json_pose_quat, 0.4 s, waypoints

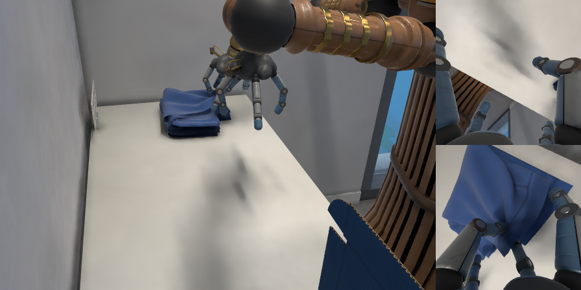R 627 -373 105, 38 2 -92, -92 -6 -39, 0, tips 0 -18 177, 115 0 177, 1 2 179, -116 0 177. L 480 41 239, 0 0 -100, 99 15 0, 140, tips 0 80 179, 146 0 157, 0 -79 179, -144 0 159. Base. Camera 482 1159 740, 7 -87 -49, -100 -9 1
{"right": {"position": [0.627, -0.373, 0.105], "rotation": [0.142, -0.714, 0.671, -0.136], "gripper": 0.000, "thumb": [0.000, -0.018, 0.177], "index": [0.115, 0.000, 0.177], "middle": [0.001, 0.002, 0.179], "ring": [-0.116, 0.000, 0.177]}, "left": {"position": [0.480, 0.041, 0.239], "rotation": [0.002, -0.653, -0.757, 0.000], "gripper": 0.140, "thumb": [0.000, 0.080, 0.179], "index": [0.146, 0.000, 0.157], "middle": [0.000, -0.079, 0.179], "ring": [-0.144, 0.000, 0.159]}, "base": [0.000, 0.000, 0.000]}

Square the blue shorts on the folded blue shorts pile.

{"right": {"position": [0.618, -0.376, 0.097], "rotation": [0.202, -0.695, 0.662, -0.192], "thumb": [0.000, 0.008, 0.160], "index": [0.116, 0.000, 0.177], "middle": [0.000, -0.039, 0.144], "ring": [-0.115, 0.000, 0.177]}, "left": {"rotation": [0.001, -0.651, -0.759, 0.001], "middle": [0.000, -0.078, 0.179], "ring": [-0.146, 0.000, 0.157]}}
